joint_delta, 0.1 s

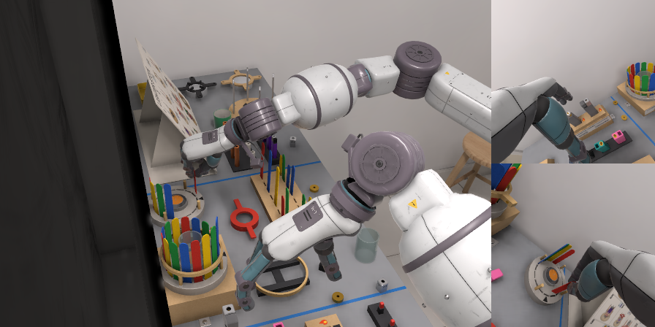R joints -26 116 59 82 57 -52 37, 903 -635 114, 15 -38 -91, 96 -16 22, 0, tips 21 48 152, 25 65 155, 9 55 78. L joints 138 16 -67 78 63 -99 55, 858 -54 330, 0 0 -100, -100 0 0, 119, tips 22 14 152, 30 -130 154, 6 -130 154. Torso joints 274. Base. Camera 1068 451 975, -21 -77 -61, -96 27 -1

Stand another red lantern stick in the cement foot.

R498497498507494501508501t503510497i502490496m500500500 B500500500
